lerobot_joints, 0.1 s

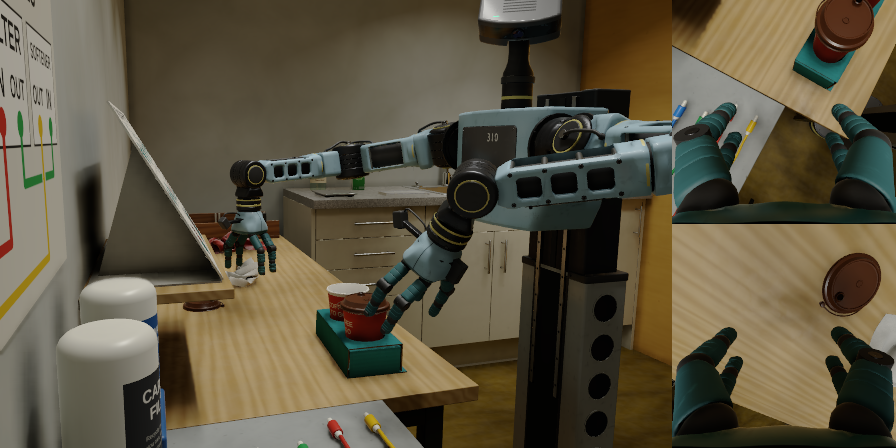R joints 74 52 -79 76 81 -86 78, 545 -341 111, -1 0 -100, 58 -81 -1, 98, tips 19 -57 131, 19 57 131, -19 57 132, -19 -57 131. L joints 24 91 -34 129 -82 53 -119, 401 247 161, 24 -44 -86, -88 -47 0, 99, tips 18 58 131, 19 -58 131, -19 -58 131, -19 58 131. Torso joints 674. Base. Camera 751 1012 415, -30 -94 -15, -95 30 1
{"right_j1.pos": 74.4, "right_j2.pos": 52.1, "right_j3.pos": -79.0, "right_j4.pos": 75.9, "right_j5.pos": 81.3, "right_j6.pos": -86.4, "right_j7.pos": 77.7, "right_grip.pos": 88, "right_thumb_x.pos": 18.7, "right_thumb_y.pos": -57.0, "right_thumb_z.pos": 130.9, "right_index_x.pos": 18.6, "right_index_y.pos": 57.1, "right_index_z.pos": 131.0, "right_middle_x.pos": -18.6, "right_middle_y.pos": 57.2, "right_middle_z.pos": 131.6, "right_ring_x.pos": -18.6, "right_ring_y.pos": -57.1, "right_ring_z.pos": 131.4, "left_j1.pos": 23.5, "left_j2.pos": 91.5, "left_j3.pos": -34.2, "left_j4.pos": 129.0, "left_j5.pos": -81.7, "left_j6.pos": 53.4, "left_j7.pos": -118.8, "left_grip.pos": 89, "left_thumb_x.pos": 18.2, "left_thumb_y.pos": 57.7, "left_thumb_z.pos": 130.9, "left_index_x.pos": 18.6, "left_index_y.pos": -57.8, "left_index_z.pos": 130.9, "left_middle_x.pos": -18.6, "left_middle_y.pos": -57.9, "left_middle_z.pos": 130.9, "left_ring_x.pos": -18.6, "left_ring_y.pos": 57.5, "left_ring_z.pos": 131.0, "t1.pos": 674.5, "forward.pos": 0.0, "left.pos": 0.0, "turn_left.pos": 0.0}

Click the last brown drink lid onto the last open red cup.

{"right_j1.pos": 72.8, "right_j2.pos": 50.4, "right_j3.pos": -78.3, "right_j4.pos": 64.7, "right_j5.pos": 80.6, "right_j6.pos": -83.9, "right_j7.pos": 80.4, "right_grip.pos": 88, "right_thumb_x.pos": 18.7, "right_thumb_y.pos": -57.0, "right_thumb_z.pos": 130.9, "right_index_x.pos": 18.6, "right_index_y.pos": 57.0, "right_index_z.pos": 131.0, "right_middle_x.pos": -18.6, "right_middle_y.pos": 57.3, "right_middle_z.pos": 131.5, "right_ring_x.pos": -18.6, "right_ring_y.pos": -57.4, "right_ring_z.pos": 131.3, "left_j1.pos": 23.5, "left_j2.pos": 91.4, "left_j3.pos": -34.2, "left_j4.pos": 129.0, "left_j5.pos": -81.6, "left_j6.pos": 53.5, "left_j7.pos": -118.8, "left_grip.pos": 89, "left_thumb_x.pos": 18.2, "left_thumb_y.pos": 58.2, "left_thumb_z.pos": 130.4, "left_index_x.pos": 18.6, "left_index_y.pos": -58.4, "left_index_z.pos": 130.6, "left_middle_x.pos": -18.6, "left_middle_y.pos": -57.6, "left_middle_z.pos": 130.6, "left_ring_x.pos": -18.6, "left_ring_y.pos": 57.6, "left_ring_z.pos": 130.8, "t1.pos": 674.5, "forward.pos": 0.0, "left.pos": 0.0, "turn_left.pos": 0.0}
